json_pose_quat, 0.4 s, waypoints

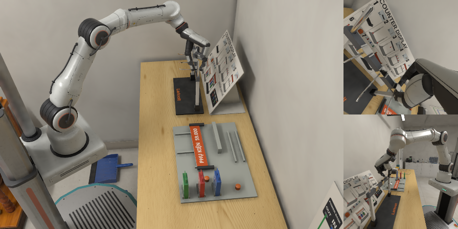R 746 -61 252, -30 -34 -89, 83 -55 -7, 8, tips 22 46 176, 22 86 178, 10 64 89, -14 61 80, -31 59 72. Base. Camera -112 -1056 1168, 42 60 -68, 80 -60 -3
{"arm": {"position": [0.746, -0.061, 0.252], "rotation": [0.079, 0.852, 0.469, -0.218], "gripper": 0.008, "thumb": [0.022, 0.046, 0.176], "index": [0.022, 0.086, 0.178], "middle": [0.010, 0.064, 0.089], "ring": [-0.014, 0.061, 0.080], "little": [-0.031, 0.059, 0.072]}, "base": [0.000, 0.000, 0.000]}

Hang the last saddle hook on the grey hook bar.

{"arm": {"position": [0.746, -0.062, 0.246], "rotation": [0.100, 0.855, 0.465, -0.208], "gripper": 0.000, "thumb": [0.025, 0.064, 0.171], "index": [0.025, 0.068, 0.172], "ring": [-0.014, 0.061, 0.079], "little": [-0.030, 0.059, 0.072]}}
